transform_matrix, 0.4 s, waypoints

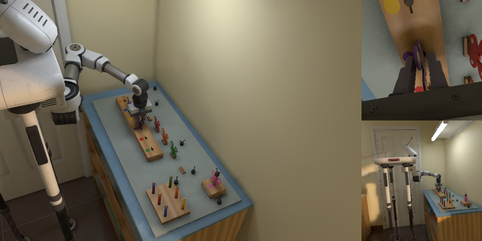R 588 55 78, 0 1 -100, 100 -1 0, 20. Base. Camera 155 -1020 1117, 40 64 -66, 88 -46 9
matrix: 0.010 1.000 0.003 0.588 1.000 -0.010 0.008 0.055 0.008 0.002 -1.000 0.078; gripper: 0.020
base: 0.000 0.000 0.000

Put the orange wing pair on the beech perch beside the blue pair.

matrix: 0.010 1.000 0.001 0.591 1.000 -0.010 0.005 0.051 0.005 0.001 -1.000 0.125
